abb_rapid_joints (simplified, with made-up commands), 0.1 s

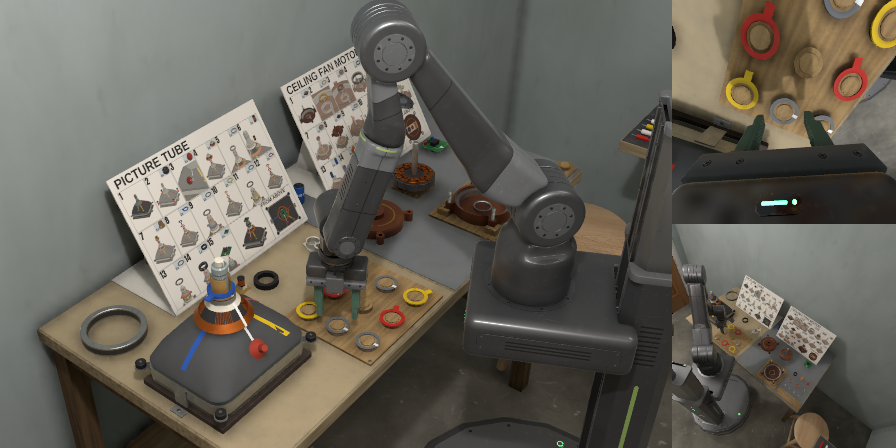R joints -20 48 114 -1 19 108, 414 62 50, 0 -1 -100, -100 -6 0, 56. Torso joints 493. Base. Camera 152 1361 1198, 16 -80 -58, -98 -20 0
MoveAbsJ [-20.5,48.0,113.6,-1.0,18.5,107.8], v10, fine, tool0;
g_MoveTo 56.1;
Set_torso [493.3];
Set_base [0.0,0.0,0.0];

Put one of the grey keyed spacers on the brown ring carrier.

MoveAbsJ [-20.4,50.8,113.1,0.6,16.3,106.1], v150, fine, tool0;
Set_base [0.1,0.0,0.0];
